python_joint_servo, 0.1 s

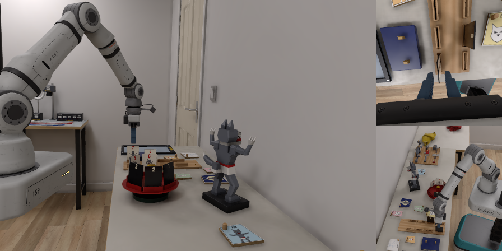R joints -64 35 101 0 43 49, 298 492 114, 0 1 -100, 27 -96 -1, 22. Torso joints 505. Camera 579 -691 351, -3 99 -13, 100 3 5
arm.servo_j([-1.120, 0.619, 1.761, 0.001, 0.754, 0.849])
arm.gripper.move(0.022)
torso.move(0.505)

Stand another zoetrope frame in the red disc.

arm.servo_j([-1.120, 0.661, 1.777, 0.002, 0.698, 0.848])
